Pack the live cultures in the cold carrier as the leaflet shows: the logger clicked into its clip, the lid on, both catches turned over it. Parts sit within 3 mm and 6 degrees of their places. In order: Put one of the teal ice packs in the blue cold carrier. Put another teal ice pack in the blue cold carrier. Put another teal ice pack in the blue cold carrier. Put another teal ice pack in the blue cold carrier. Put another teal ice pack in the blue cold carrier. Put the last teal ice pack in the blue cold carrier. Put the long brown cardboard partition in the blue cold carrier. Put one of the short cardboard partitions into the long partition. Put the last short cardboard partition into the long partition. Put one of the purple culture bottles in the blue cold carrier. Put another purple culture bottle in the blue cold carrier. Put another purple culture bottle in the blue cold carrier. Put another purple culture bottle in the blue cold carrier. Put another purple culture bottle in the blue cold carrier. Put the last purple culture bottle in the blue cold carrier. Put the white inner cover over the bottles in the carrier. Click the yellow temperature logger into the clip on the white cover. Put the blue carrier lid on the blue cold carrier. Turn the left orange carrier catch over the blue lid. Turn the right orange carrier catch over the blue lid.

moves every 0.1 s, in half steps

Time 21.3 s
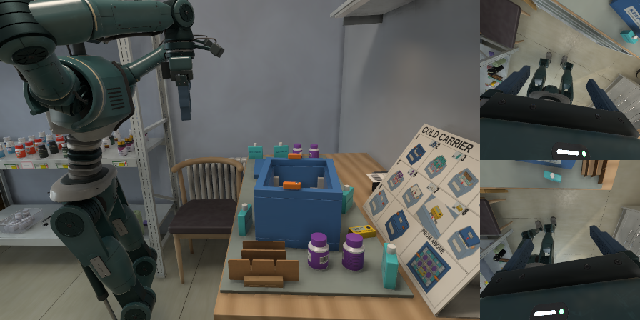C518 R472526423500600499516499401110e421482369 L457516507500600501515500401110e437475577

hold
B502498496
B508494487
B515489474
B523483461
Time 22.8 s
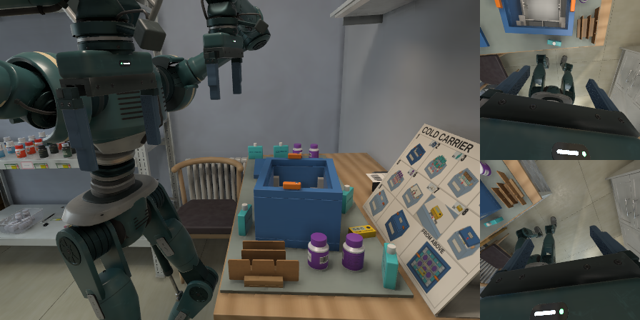C518 R466526343500600500463500407110e394482323 L496516423500600501462501408110e515475494

B528479452
B521484464
B514489476
B507495488
hold
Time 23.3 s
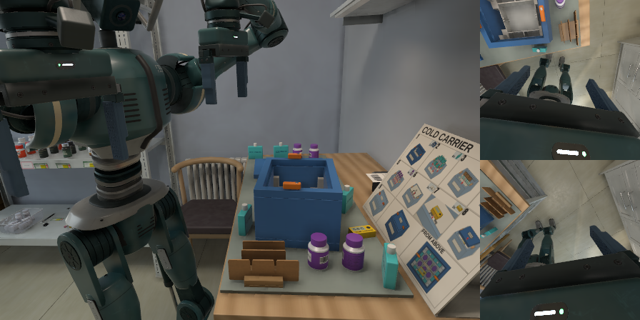C518 R458526326500600500452500412110e384482315 L498516401500600501451501413110e526475470

hold
hold
hold
hold
hold
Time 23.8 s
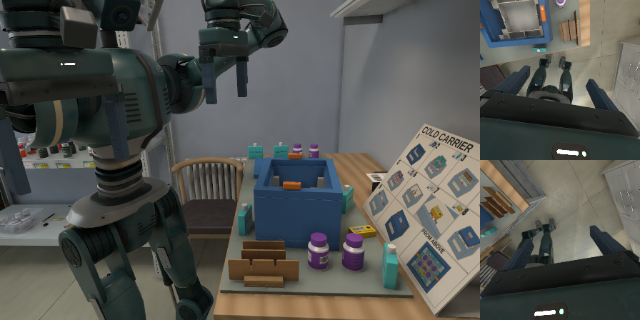C518 R458526327500600499452499412110e385482316 L498516402500600500451501413110e526475470

hold
L501514507
L503534513499498498460
L506562523497496497460
L508584532497494497460
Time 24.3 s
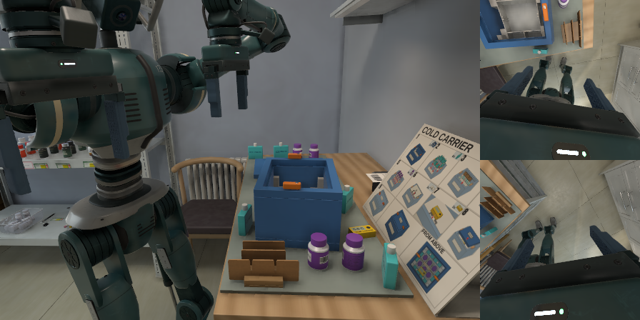C518 R458526327500600499452499412110e385482315 L499525406502600499453500412096e528478473

L509604539498492494460
L510614544497490493460e520544540
L509618546497488493460e517544540
L509616546497488493461e516548536
L509618546497490493500e515554534
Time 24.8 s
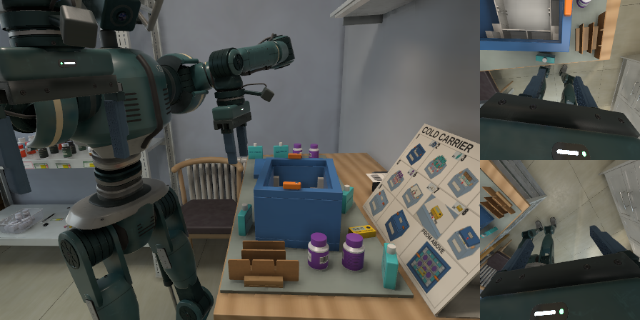C518 R458526327500600499452499412110e385482315 L501556418508600497462500408051e533491483

L511616545497490493500
L510608544498490494500
L507594538499492496500
L506566526499496496500
L503540516
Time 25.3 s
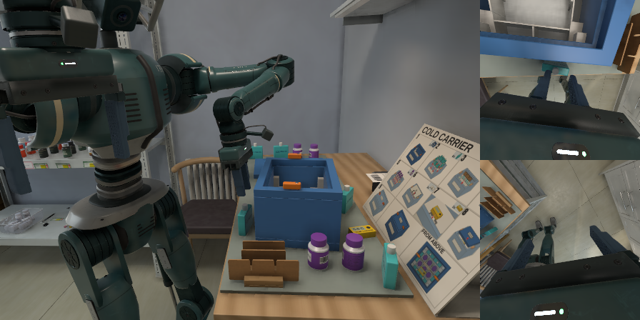C518 R458526327500600499452499412110e385482315 L503579427513599495467500405034e535505490

L502520509
L501510504
L501504502
hold
hold
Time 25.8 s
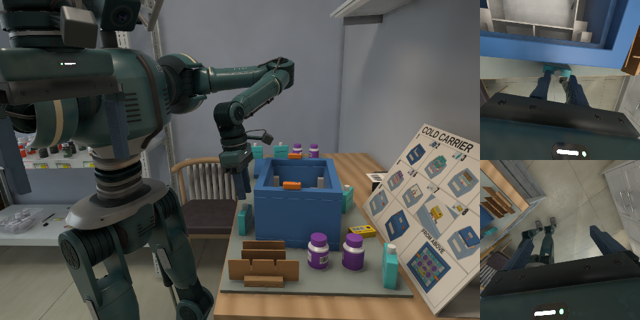C518 R458526327500600499452499412110e385482315 L503582428513599495467500405034e535506491

L500512503498498494500
L499524506497498490500
L498534507496500485500
L499540506495500484500
L498538504496500488500
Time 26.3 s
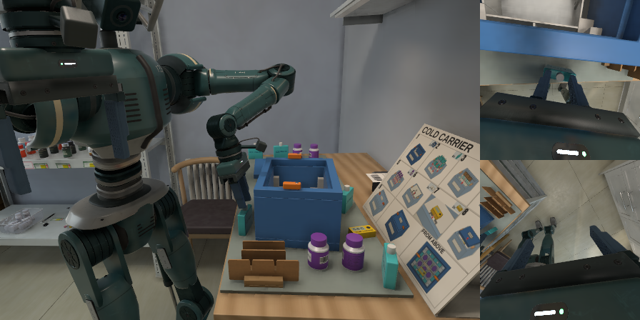C518 R458526327500600499452499412110e385482315 L503589429524597492468500405034e536511488

L498530501499500496466e500514487
L500516500
hold
hold
hold
hold
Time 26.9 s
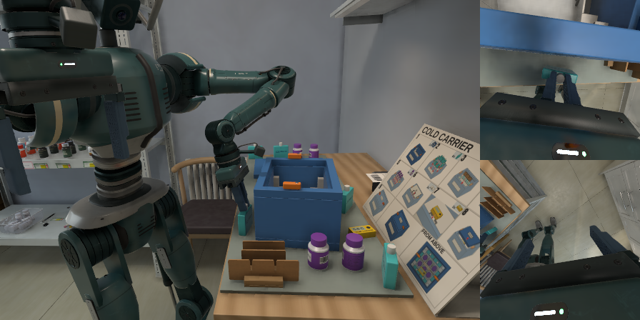C518 R458526327500600499452499412110e385481315 L502592429524597492468500405015e536513486

L501500502
L501484502
L501460502
L502434499
L499414498
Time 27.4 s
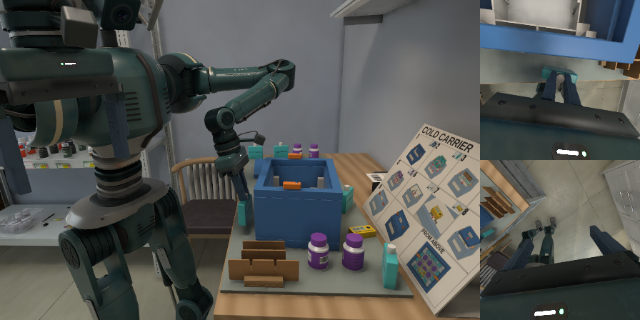C518 R458526327500600499452499412110e385481315 L503584429524597492468500405015e536508488

L499394498
L499380498
L500380500e486422527
L504388499
L523412497498498501500
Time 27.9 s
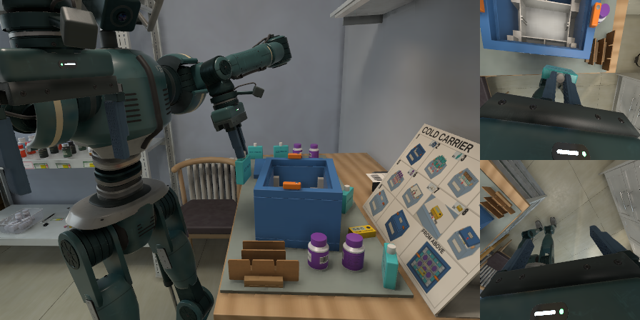C518 R458526327500600499452499412110e385482315 L503552429525597492468500405015e533490494

L546440493498496501500
L573476492500494500500
L596502489502492499500
L612524486500490500500
L618536484499490498500e504526512
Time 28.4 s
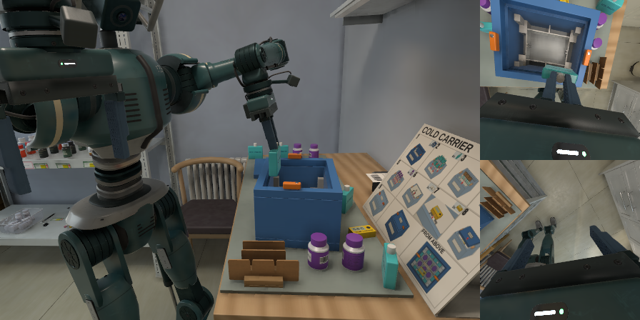C518 R458526327500600499452499412110e385482315 L527550426524597493475500403015e532492502

L618548487499490498500e506528501
L609558488500492497500e508530494
L586572489500494497500
L559576490
L530560496499498498500
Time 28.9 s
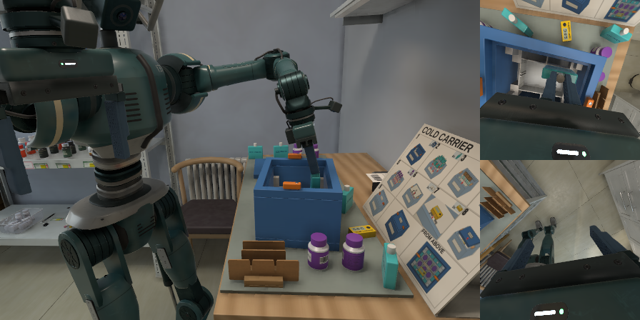C518 R458526327500600499452499412110e385482315 L549567423525597495480500402015e534500500

L512540498
L502522499
L500512500
hold
L500502500
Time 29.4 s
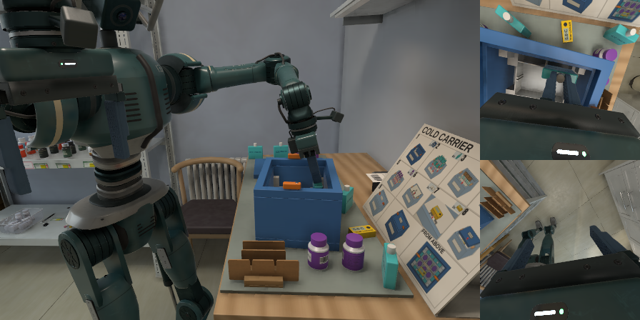C518 R458526327500600499452499412110e385482315 L550571423525597495481500402015e534503500

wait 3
L502502499
L506504498
L509504498503502500500
L510504497
L510506497502502499500
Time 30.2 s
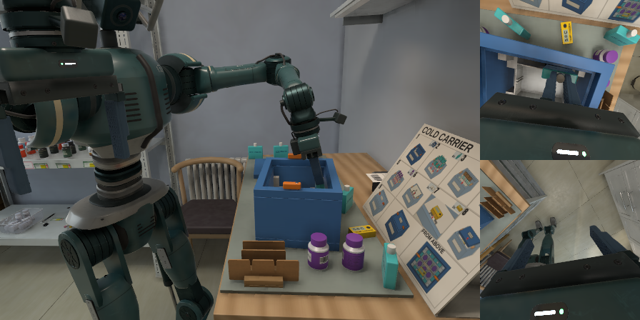C518 R458526327500600499452499412110e385482315 L551572423525597495480501402015e534503498

L507506497
L506508498
L503510500
L500510500
L500510500
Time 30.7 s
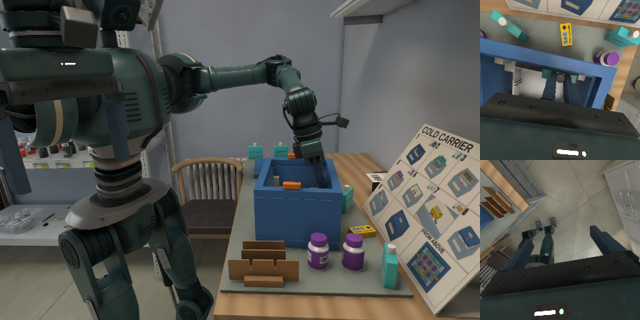C518 R458526327500600499452499412110e385482315 L553575422526597496479501402015e535505498

L500512500
L500512500
L500512500
L500510500
L500510500
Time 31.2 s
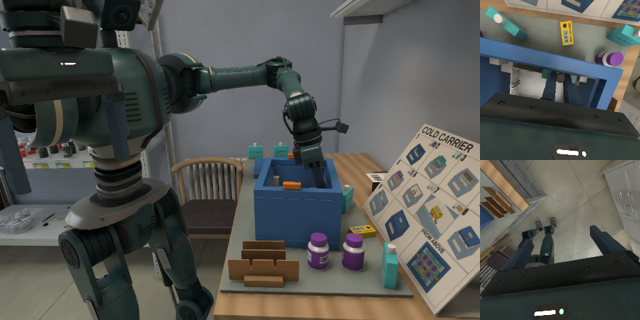C518 R458526327500600499452499412110e385482315 L553578422526597496479501402015e535506497

L500510500
L500512500
L500512500
L500512500
L500510500
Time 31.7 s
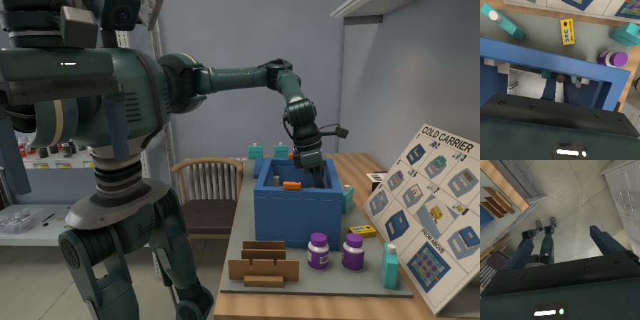C518 R458526327500600499452499412110e385482315 L553581422526597496479501402015e535508497

L500510500
L500510500
L500512500
L500512500
L498512501
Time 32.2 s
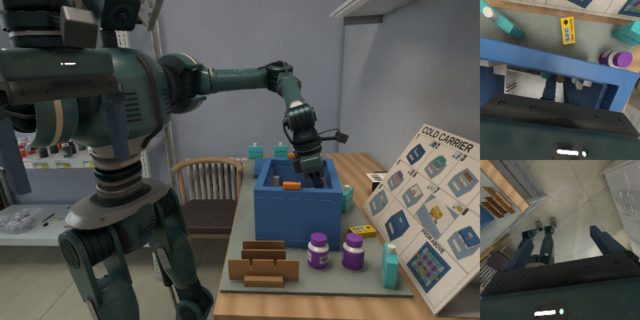C518 R458526327500600499452499412110e385482315 L553584422526597495479501402015e535509496

L498510501
L500506500
hold
hold
L500502500500500500510
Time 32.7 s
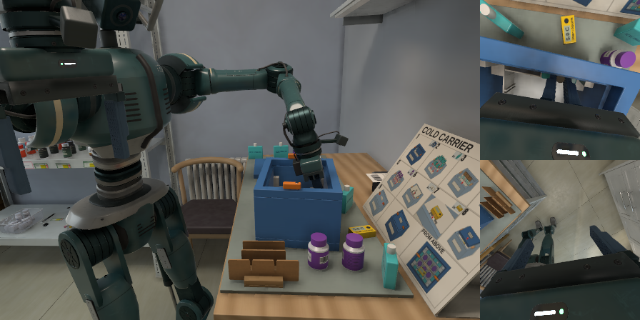C518 R458526327500600499452499412110e385482315 L553586422526597495479501402015e535510496

L500502500500500500508
hold
L500500500
L500498500
L500484500
L500464500
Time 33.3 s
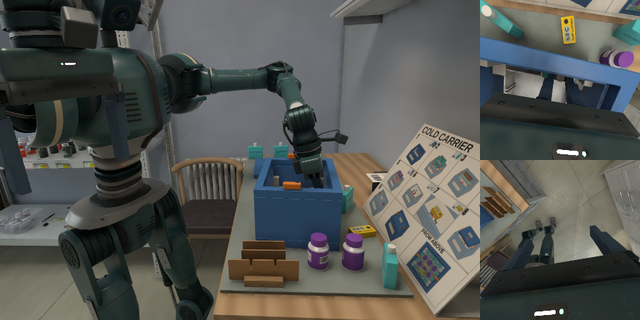C518 R458526327500600499452499412110e385482315 L553585422526597495479501402023e535509496

L500434500e498466507
L500414503e496456511
L500406513e492454522
L502418532501498504511
L508444563501496507500
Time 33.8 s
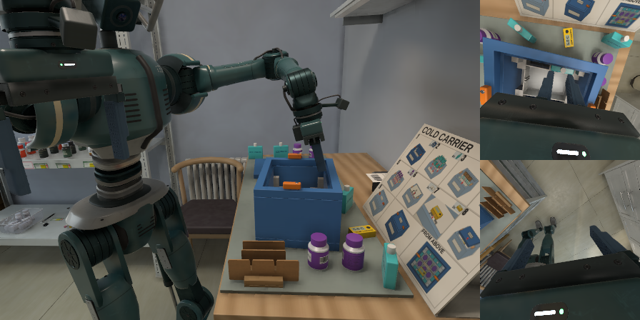C518 R458526327500600499452499412110e385482315 L553564425525597496480501402024e533500502

L510472592502496509500
L512500616503494513500
L514516628504492517500
L513524634504490520500
L512524632502490519500
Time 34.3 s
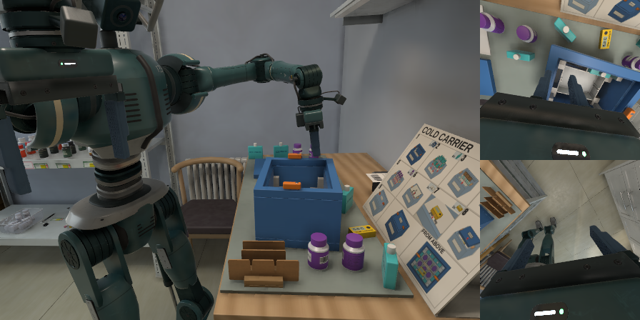C518 R458526327500600499452500412110e385482315 L557564459511599499487500401034e524503526

L512530629503490516500
L513536624503492516500
L511554602502494512500
L508568573501496507500e472510526
L503560542
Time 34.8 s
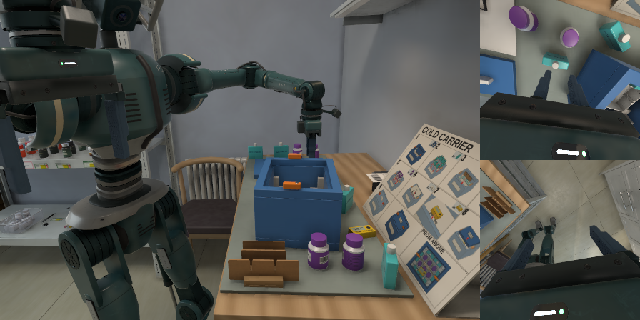C518 R458526327500600499452499412110e385482315 L559577485500600500492500400034e512508541

L503540516
L501526504
L501514502
hold
L500502500
hold
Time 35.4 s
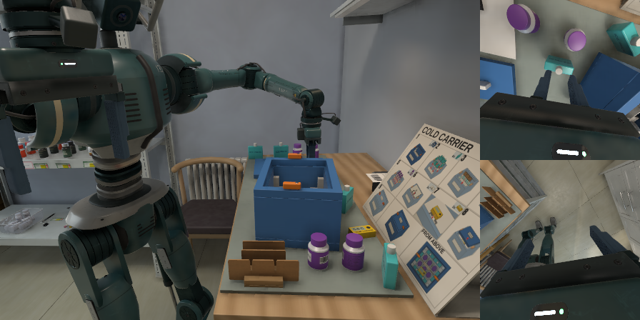C518 R458526327500600499452499412110e385482315 L559582486500600500492500400034e512509542

hold
hold
L500510500
L497522500501502502500
L497536503
L497542503500502500500
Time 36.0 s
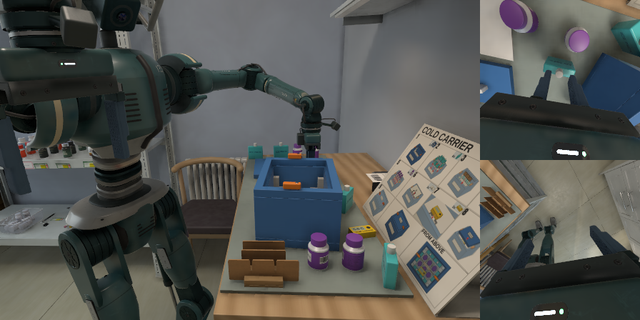C518 R458526327500600499452499412110e385482315 L559588487499600501491500400034e513510541

L497540503
L498528501500502500466
L500514500
hold
hold
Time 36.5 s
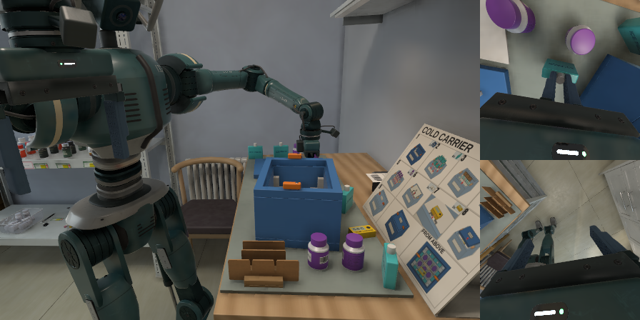C518 R458526327500600499452499412110e385482315 L559592487499600500490500400015e514511540

hold
hold
L500500500
L500484500
L500460500
L500426500
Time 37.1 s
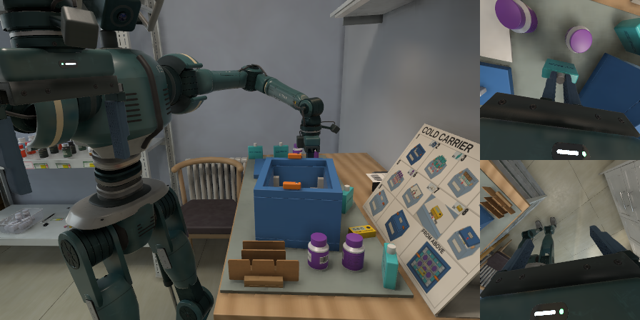C518 R458526327500600499452499412110e385482315 L559587487499600500490500400015e513510541

L499402498
L499384498
L499376496
L499384483
L497402461500502500500e519472479
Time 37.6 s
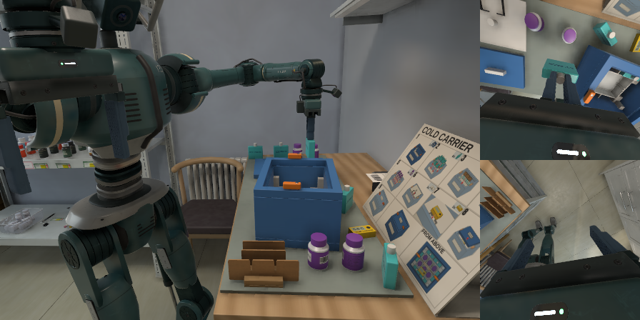C518 R458526327500600499452499412110e385482315 L558557484500600500490500400015e511506543

L495426427500504500500e537466460
L492450398500506500500e552464437
L490470377500508500500e558466422
L490484371498510501500
L491504378498510501500
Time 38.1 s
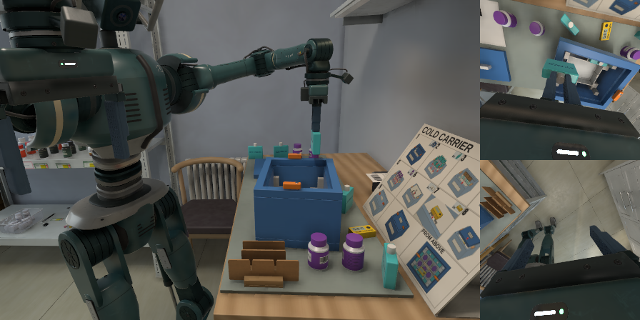C518 R458526327500600499452499412110e385482315 L556547456499600501483501401015e524498526

L491524391499508498500
L494552423499504498500
L497572456
L499586483
L501588494500502500500e506528492
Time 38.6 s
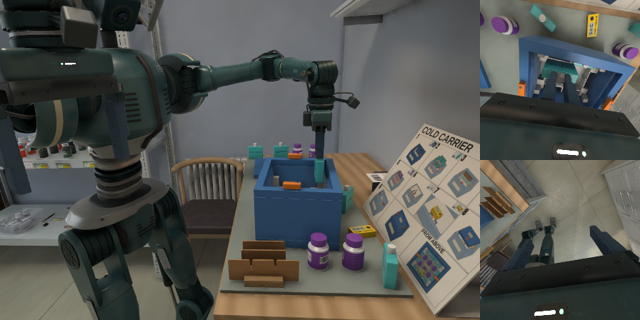C518 R458526327500600499452499412110e385482315 L555564441499600500481500402015e531501512

L500568500e503516495
L501544502e502512499
L501522502
L500510500
L498506501
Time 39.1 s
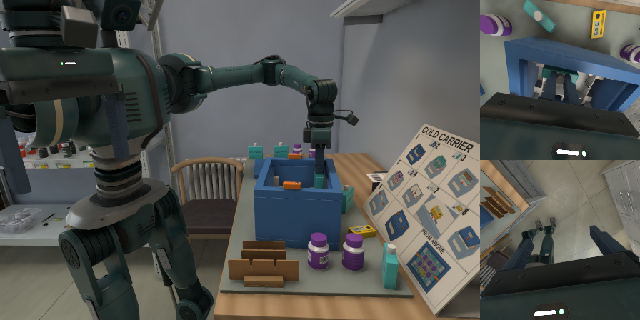C518 R458526327500600499452499412110e385481315 L555573441499600500480500402015e531504511

hold
hold
hold
L503500500
L507504499500500497500
L507506499500502497500
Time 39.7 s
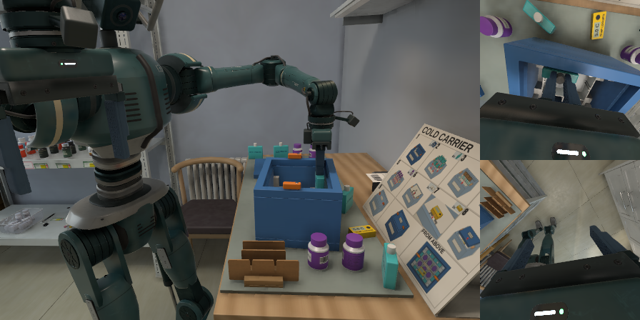C518 R458526327500600499452499412110e385482315 L556573441500600500480500402015e531505511

L504508499
L502510499
L500512500
L500512500
L500512500
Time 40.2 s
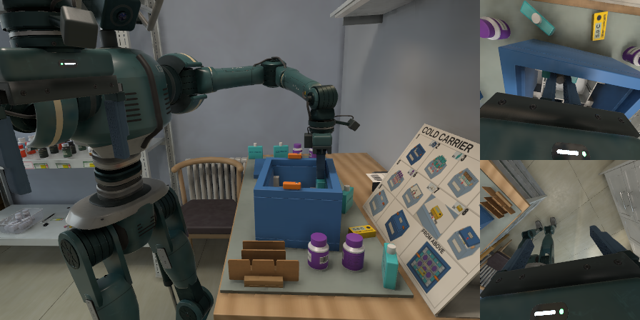C518 R458526327500600499452499412110e385482315 L556577441501600501479501402015e532506510

L500510500
L500510500
L500512500
L500512500
L500510500
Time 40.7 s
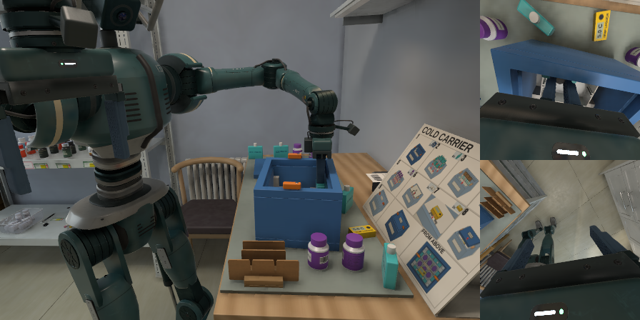C518 R458526327500600499452499412110e385482315 L556580441501600501479501402015e532507510

L500510500
L500512500
L500512500
L500512500
L500510500
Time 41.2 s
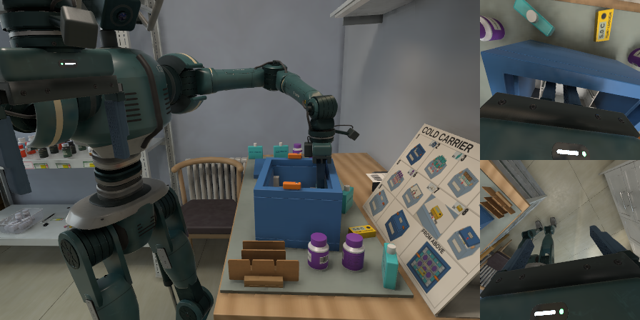C518 R458526327500600499452499412110e385482315 L556583441501600501479501402015e532508509

L498510501
L498510501
L500512500
L500512500
L500510500
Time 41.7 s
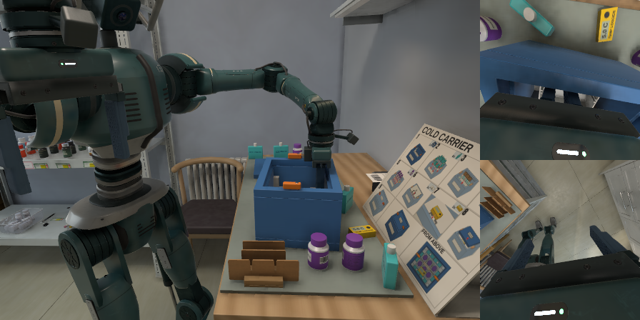C518 R458526327500600499452499412110e385482315 L556586441501600501479501402015e532510509

hold
hold
L500502500500500500510
L500502500500500500508
hold
hold
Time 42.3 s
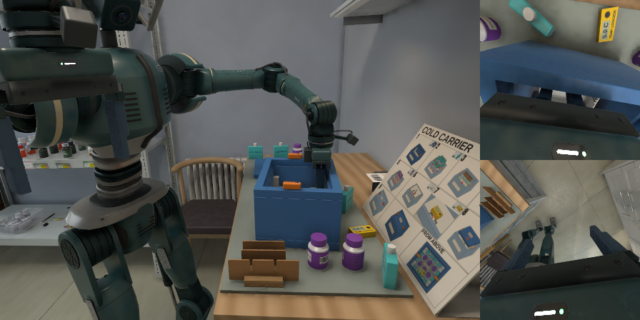C518 R458526327500600499452499412110e385482315 L556586441501600500479500402023e532510509

L500496500
L500480500
L500458500
L500430500
L500414500500496500500
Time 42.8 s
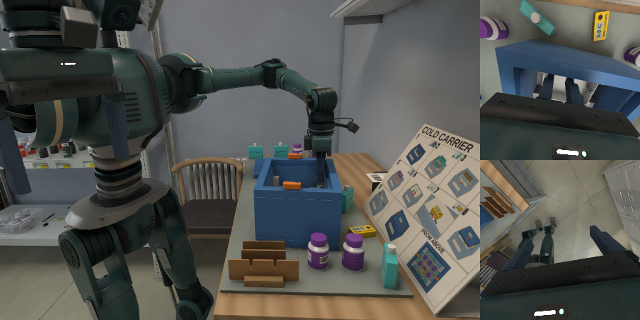C518 R458526327500600499452499412110e385482315 L556578441501600500479501402023e532507510

L506410501500486500500e495462507
L512424506500472500511e495464504
L519444508499454498500
L524466511500440497500
L526482513500430497500
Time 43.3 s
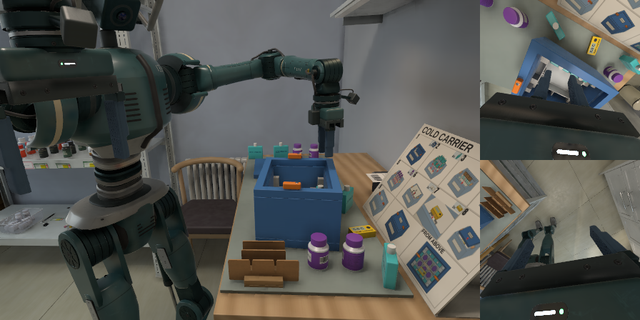C518 R458526327500600499452499412110e385482315 L561560443502600501517500402034e531500512

L526490510502424496500
L523496509502420496500
L522500511502422496500
L522504511502422496500e502494490
L520504509503422497500e503492487
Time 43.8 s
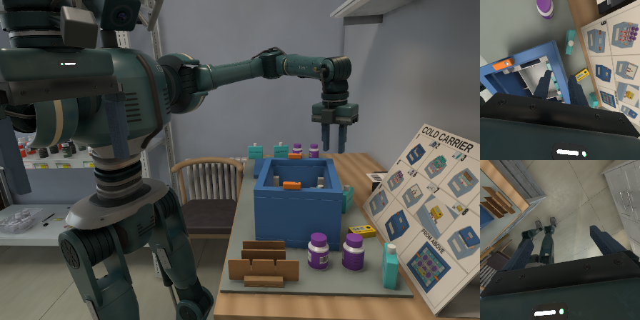C518 R458526327500600499452499412110e385482315 L567559446504600505578500438034e531499510

L520504509503422497500e504498486
L520504509502422499500e504498486
L519506510502420499500
L519506510504420499500
L519508510506422501500
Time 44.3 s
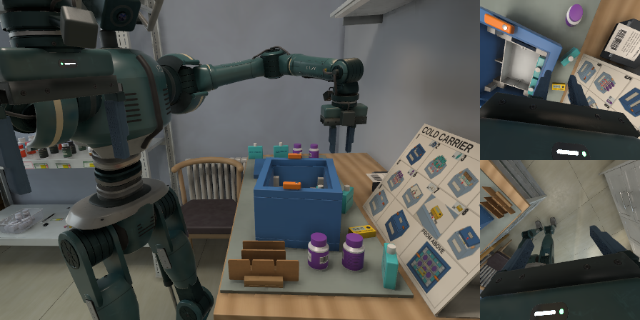C518 R458526327500600499452499412110e385482315 L572561448499600510600500506034e532498506

L520510509503422500500
L520514509503422500500
L522520511504424502500
L522528511504428502500
L520540509503436500500
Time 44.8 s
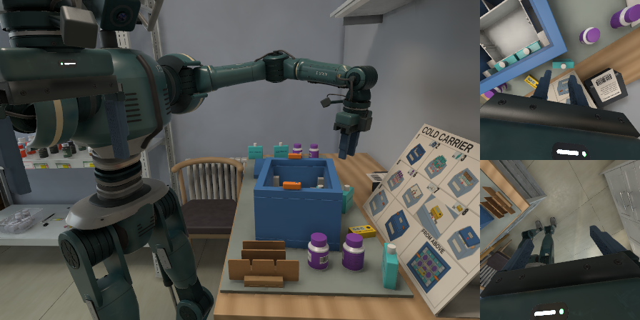C518 R458526327500600499452499412110e385482315 L578566451491599510573500568034e534501502

L518558506501454502500
L514568504501470502500
L507556502500486500500e502518490
L501536502
L500518500
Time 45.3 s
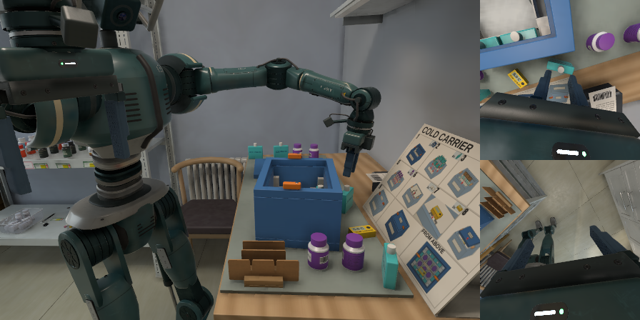C518 R458526327500600499452499412110e385482315 L580579452488599508558500581034e535507499

L500512500
hold
L500502500
hold
hold
L500512503504500505500
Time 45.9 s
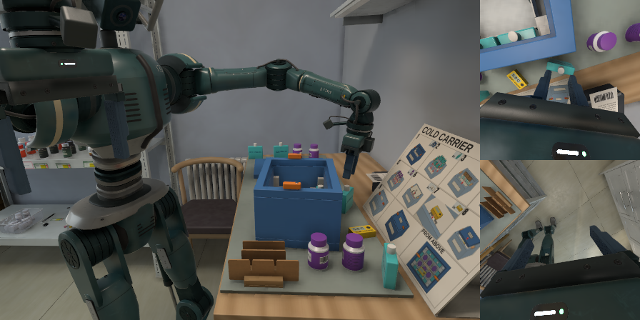C518 R458526327500600499452499412110e385482315 L580580452489599508559500581034e535508499

L498524504508502509500
L498538504510504512500
L498546504510504512500
L500542503506502508500
L500532503503500503466
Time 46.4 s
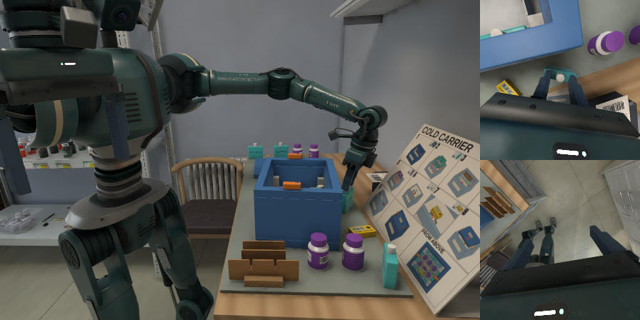C518 R458526327500600499452499412110e385482315 L580590453480597516561500580034e536514490

L500516500
L500506500
hold
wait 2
L500498500
L500480500
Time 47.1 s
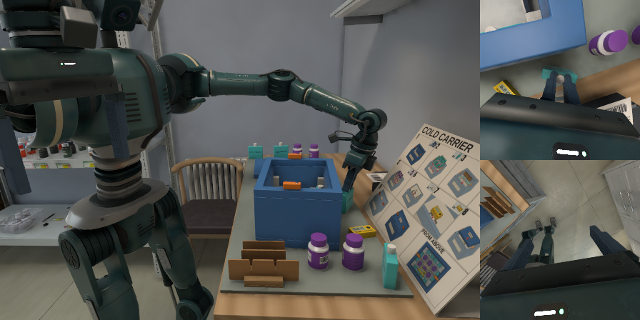C518 R458526327500600499452499412110e385482315 L580592453480597516560500580015e535515489

L500454500
L500426500
L500406500
L499388498
L499376498
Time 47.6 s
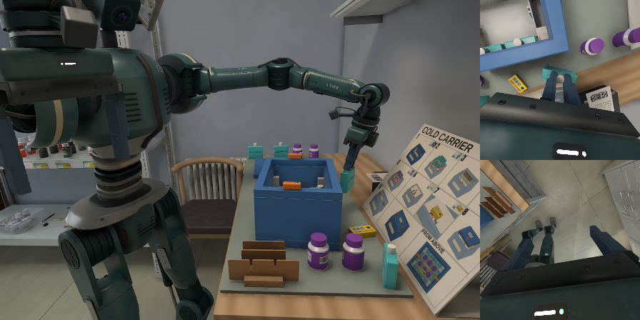C518 R458526327500600499452499412110e385482315 L580572453480597516560499580015e535505493

L494376499
L486384499501498502500
L462408495501494502500e486452524
L435436493500486500500
L404466490498476501500
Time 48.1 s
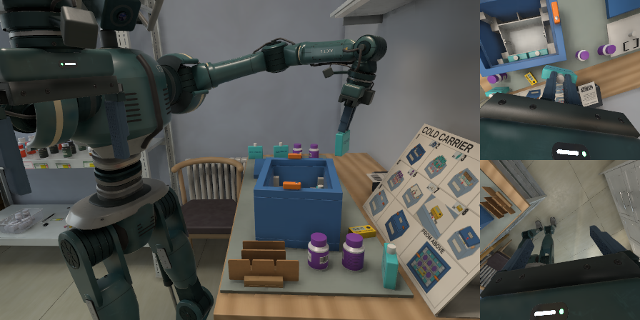C518 R458526327500600499452499412110e385482315 L572545452480597515556499583015e533493499

L381488486500468503500
L368500484500464503500
L368508484498462501500
L378524486500466503500e484504544
L391540486500472503500e488504530
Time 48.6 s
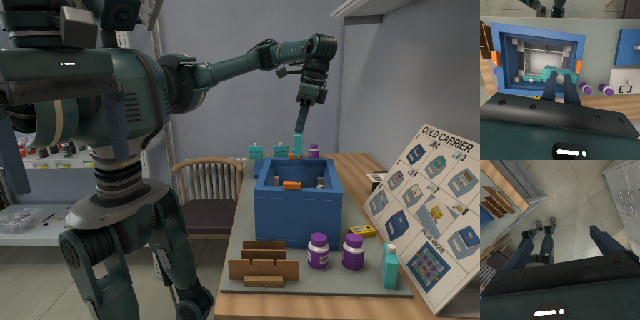C518 R458526327500600499452499412110e385482315 L542544449477597508531500595015e528492515

L422564489500482503500
L452582492500490500500
L479592496
L493588498
L500568500
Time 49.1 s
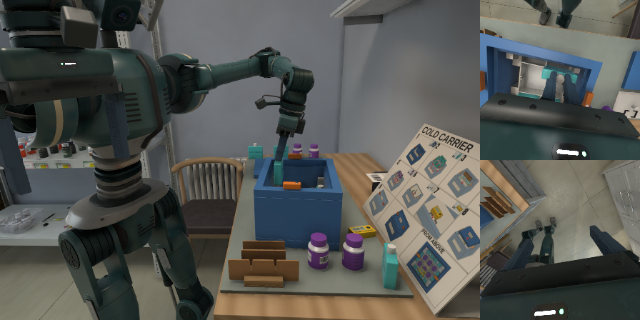C518 R458526327500600499452499412110e385482315 L527566447475597506520499598015e529499516

L500544500
L500522500
L500512500
hold
L500502500
